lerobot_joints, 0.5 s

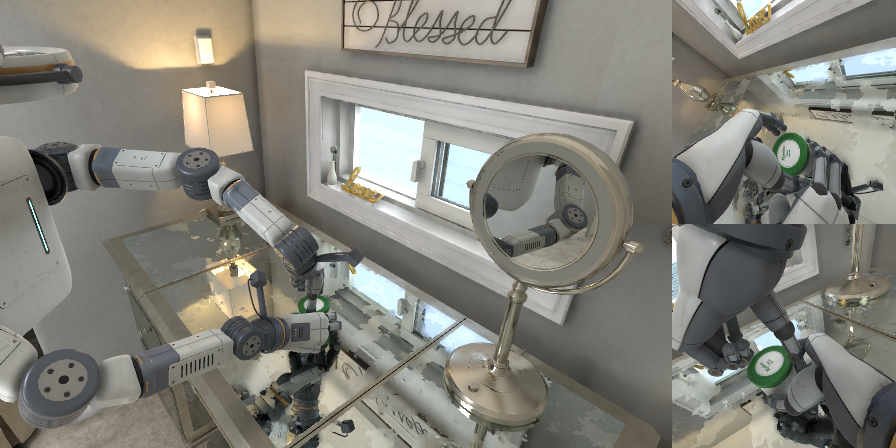R joints 53 4 -75 55 -131 14 -111, 556 166 17, -1 81 -59, 100 4 4, 54, tips 15 11 125, 24 81 125, 6 79 125, -10 43 56, -22 42 51. L joints 89 9 -114 48 -102 95 -49, 555 177 58, 0 -1 -100, 1 -100 1, 80, tips 15 1 125, 23 -94 125, 6 -94 126, -10 -40 65, -22 -39 59. Torso joints 506. Camera 652 -512 602, -7 89 -45, 100 8 1
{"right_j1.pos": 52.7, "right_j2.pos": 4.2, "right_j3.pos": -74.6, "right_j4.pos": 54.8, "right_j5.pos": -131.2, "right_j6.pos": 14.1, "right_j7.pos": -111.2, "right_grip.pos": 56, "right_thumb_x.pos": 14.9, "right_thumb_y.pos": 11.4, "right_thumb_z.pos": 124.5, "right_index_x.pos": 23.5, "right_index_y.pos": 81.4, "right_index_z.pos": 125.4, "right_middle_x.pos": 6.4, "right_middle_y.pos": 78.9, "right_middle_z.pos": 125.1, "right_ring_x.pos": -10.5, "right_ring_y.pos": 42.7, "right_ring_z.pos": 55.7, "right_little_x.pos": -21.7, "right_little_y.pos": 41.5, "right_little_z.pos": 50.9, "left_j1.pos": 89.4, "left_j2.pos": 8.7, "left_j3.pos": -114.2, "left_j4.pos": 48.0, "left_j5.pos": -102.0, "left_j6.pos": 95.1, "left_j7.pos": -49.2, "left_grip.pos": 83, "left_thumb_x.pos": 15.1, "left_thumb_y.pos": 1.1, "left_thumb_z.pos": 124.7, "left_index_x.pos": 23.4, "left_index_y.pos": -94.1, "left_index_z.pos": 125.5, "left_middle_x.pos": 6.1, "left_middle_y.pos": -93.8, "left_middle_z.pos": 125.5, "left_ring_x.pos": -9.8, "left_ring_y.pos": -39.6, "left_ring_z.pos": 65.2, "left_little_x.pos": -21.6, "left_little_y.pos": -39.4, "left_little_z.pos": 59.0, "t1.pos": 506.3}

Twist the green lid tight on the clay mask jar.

{"right_j1.pos": 52.7, "right_j2.pos": 4.2, "right_j3.pos": -74.7, "right_j4.pos": 54.5, "right_j5.pos": -131.0, "right_j6.pos": 14.2, "right_j7.pos": -111.3, "right_grip.pos": 40, "right_thumb_x.pos": 16.6, "right_thumb_y.pos": 48.4, "right_thumb_z.pos": 115.5, "right_index_x.pos": 21.9, "right_index_y.pos": 61.1, "right_index_z.pos": 121.9, "right_middle_x.pos": 5.5, "right_middle_y.pos": 60.1, "right_middle_z.pos": 120.2, "right_ring_x.pos": -10.7, "right_ring_y.pos": 43.0, "right_ring_z.pos": 55.3, "right_little_x.pos": -21.2, "right_little_y.pos": 41.5, "right_little_z.pos": 51.0, "left_j1.pos": 89.1, "left_j2.pos": 8.6, "left_j3.pos": -114.2, "left_j4.pos": 47.8, "left_j5.pos": -101.9, "left_j6.pos": 95.5, "left_j7.pos": -47.9, "left_grip.pos": 61, "left_thumb_x.pos": 15.1, "left_thumb_y.pos": -9.2, "left_thumb_z.pos": 124.8, "left_index_x.pos": 23.4, "left_index_y.pos": -83.1, "left_index_z.pos": 125.5, "left_middle_x.pos": 6.1, "left_middle_y.pos": -81.8, "left_middle_z.pos": 125.5, "left_ring_x.pos": -9.8, "left_ring_y.pos": -40.7, "left_ring_z.pos": 65.6, "left_little_x.pos": -21.5, "left_little_y.pos": -39.4, "left_little_z.pos": 58.9, "t1.pos": 506.2}
